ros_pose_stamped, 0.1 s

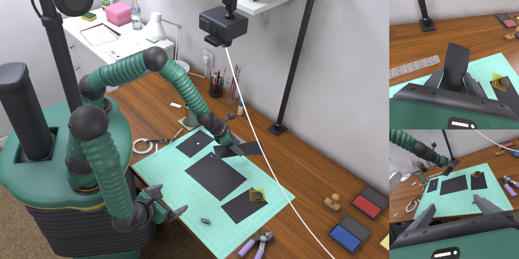R 340 -268 209, 56 61 -56, 67 -73 -14, 110. L 672 50 92, 63 1 -78, 2 -100 0, 60. Base. Camera 301 -982 1223, 11 72 -69, 99 -14 2
right_pose: {position: {x: 0.3396, y: -0.2681, z: 0.2094}, orientation: {x: -0.835, y: -0.289, z: -0.412, w: 0.225}}
right_gripper: {position: 0.1100}
left_pose: {position: {x: 0.6720, y: 0.0500, z: 0.0917}, orientation: {x: -0.943, y: -0.009, z: -0.332, w: 0.003}}
left_gripper: {position: 0.0603}
base: {forward: 0.0000, left: 0.0000, turn_left: 0.000}

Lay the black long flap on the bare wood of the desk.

right_pose: {position: {x: 0.3396, y: -0.2682, z: 0.2093}, orientation: {x: -0.835, y: -0.289, z: -0.412, w: 0.224}}
left_pose: {position: {x: 0.6702, y: 0.0510, z: 0.0922}, orientation: {x: -0.944, y: -0.010, z: -0.331, w: 0.004}}
left_gripper: {position: 0.0598}
base: {forward: 0.0001, left: -0.0002, turn_left: 0.000}
